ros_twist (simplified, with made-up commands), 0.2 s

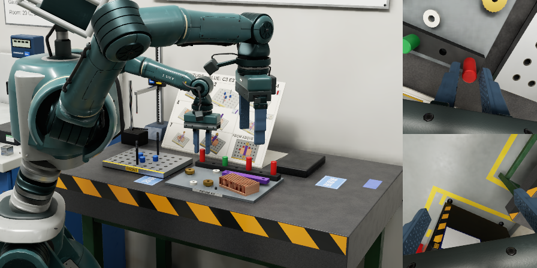R 411 -304 322, 0 0 -100, 0 100 0, 110. L 438 396 67, 0 -1 -100, -87 50 -1, 27. Base. Camera 88 -1490 659, 17 95 -27, 98 -18 0

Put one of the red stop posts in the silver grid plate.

right_twist: {linear: {x: 0.000, y: 0.000, z: 0.000}, angular: {x: 0.00, y: 0.00, z: 0.00}}
right_gripper: {position: 0.110}
left_twist: {linear: {x: -0.001, y: 0.000, z: -0.014}, angular: {x: 0.00, y: 0.00, z: 0.00}}
left_gripper: {position: 0.027}
cmd_vel: {linear: {x: 0.000, y: 0.000}, angular: {z: 0.00}}
